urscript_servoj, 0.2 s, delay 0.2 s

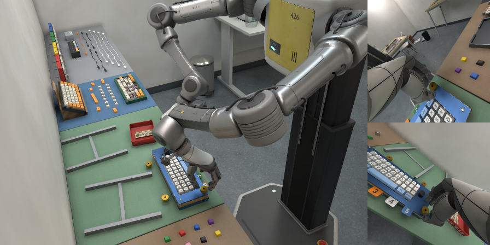R joints 71 49 -120 124 8 -69 125, 511 -147 70, 0 0 -100, 100 1 0, 30, tips 15 27 134, 25 73 136, 7 74 136, -11 43 67. L joints 72 32 -92 93 102 -93 -136, 516 135 71, 1 0 -100, 87 -49 0, 30, tips 15 -28 134, 26 -74 135, 7 -74 135, -11 -43 67. Torso joints 850. Base. Camera 826 829 854, -29 -77 -57, -92 39 -7
servoj([1.2367, 0.8598, -2.1002, 2.1658, 0.1350, -1.2086, 2.1892]) # right
rq_move(180) # right
set_thumb([0.015, 0.027, 0.134]) # right
set_index([0.025, 0.073, 0.136]) # right
set_middle([0.007, 0.074, 0.136]) # right
set_ring([-0.011, 0.043, 0.067]) # right
servoj([1.2586, 0.5578, -1.6130, 1.6177, 1.7846, -1.6234, -2.3658]) # left
rq_move(180) # left
set_thumb([0.015, -0.028, 0.134]) # left
set_index([0.026, -0.074, 0.135]) # left
set_middle([0.007, -0.074, 0.135]) # left
set_ring([-0.011, -0.043, 0.067]) # left
set_torso([0.850])
set_base([0.000, 0.000, 0.0000])

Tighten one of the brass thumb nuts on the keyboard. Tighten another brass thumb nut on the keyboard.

servoj([1.3077, 1.0004, -2.1833, 1.9466, -0.2854, -0.3245, 1.7507]) # right
rq_move(179) # right
set_thumb([0.014, 0.027, 0.134]) # right
set_ring([-0.011, 0.044, 0.071]) # right
servoj([1.1568, 0.7249, -1.4746, 1.6056, 1.9850, -1.3060, -1.7908]) # left
set_thumb([0.014, -0.027, 0.134]) # left
set_index([0.025, -0.074, 0.136]) # left
set_middle([0.007, -0.073, 0.135]) # left
set_ring([-0.011, -0.044, 0.071]) # left
set_base([0.000, 0.000, -0.0002])
